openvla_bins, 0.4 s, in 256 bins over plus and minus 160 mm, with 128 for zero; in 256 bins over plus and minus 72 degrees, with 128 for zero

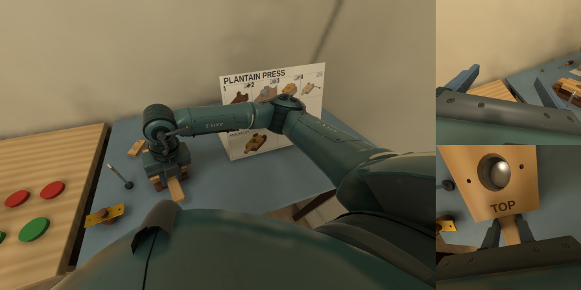R -139 103 438, -11 70 70, 86 -28 42, 32. L -551 -5 257, 17 -68 71, 94 33 9, 110. Base. Head -18 48. Camera 464, 0 -67 -74

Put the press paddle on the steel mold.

126 140 139 132 134 123 0 128 128 128 128 128 128 255 128 128 128 128 128
